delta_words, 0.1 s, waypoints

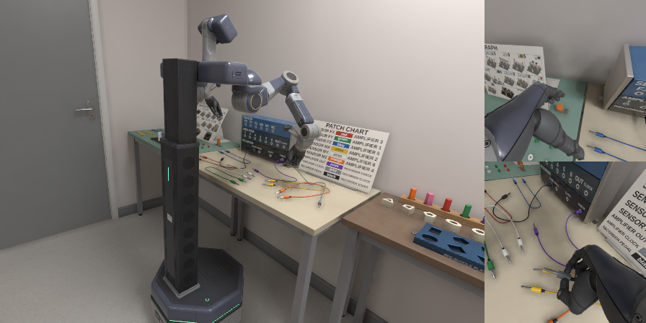R 232 400 1195, -43 90 -9, 22 20 96, 1, tips 18 36 105, 19 59 107, 7 46 62, -10 43 55, -22 42 50. L -151 245 1807, 36 90 -25, -22 -18 -96, 96, tips 15 12 123, 21 -106 124, 4 -106 125, -13 -107 122, -28 -104 102. Base. Camera 496, 2 30 95, 100 -6 0

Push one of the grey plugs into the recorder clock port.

R left 10 away 20 tipnear 1 cw 9 tipleft 1 close 1t501508497i502491495m500500500r500500500l501499501 L right 0 tipaway 0 B500500500
